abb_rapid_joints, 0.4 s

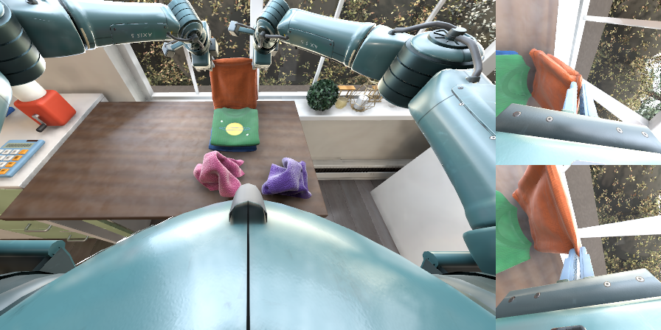R joints 94 9 -93 56 -117 53 -37, 730 -25 983, 72 15 -68, 68 0 73, 7. L joints 105 21 -113 66 -106 46 148, 725 129 980, 72 -6 -69, 69 1 72, 7. Torso joints 320. Base. Head 0 54. Camera 102 0 1238, 58 0 -81, 0 -100 0
T_ROB_R: MoveAbsJ [94.4,9.4,-92.6,55.9,-116.7,53.2,-36.8], vmax, fine, tool0;
T_ROB_R: g_MoveTo 7.0;
T_ROB_L: MoveAbsJ [105.4,20.7,-113.0,66.3,-106.1,46.4,147.7], vmax, fine, tool0;
T_ROB_L: g_MoveTo 7.3;
Set_torso [320.4];
Set_base [0.0,0.0,0.0];
Set_head [0.1,54.4];

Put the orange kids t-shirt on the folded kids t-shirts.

T_ROB_R: MoveAbsJ [95.3,14.3,-92.9,68.1,-115.5,59.8,-31.4], vmax, fine, tool0;
T_ROB_R: g_MoveTo 7.6;
T_ROB_L: MoveAbsJ [108.7,24.6,-114.8,77.3,-105.1,50.5,153.0], vmax, fine, tool0;
T_ROB_L: g_MoveTo 5.9;
Set_base [0.2,0.0,0.0];
